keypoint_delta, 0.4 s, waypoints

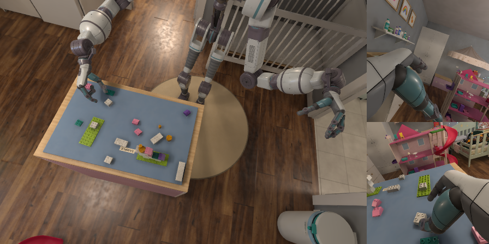R -359 944 544, 58 71 -40, -56 -1 -83, 34, tips 21 21 153, 22 96 154, 9 55 92. L 647 698 324, -73 43 -53, -36 41 84, 119, tips 21 13 152, 30 -130 154, 6 -130 154. Base. Camera 1022, 10 91 39, 99 -11 0

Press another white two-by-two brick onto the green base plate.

R501505504497500497502500505t500500500i500500500m500500500 L500501499499500500500500500 B500500500
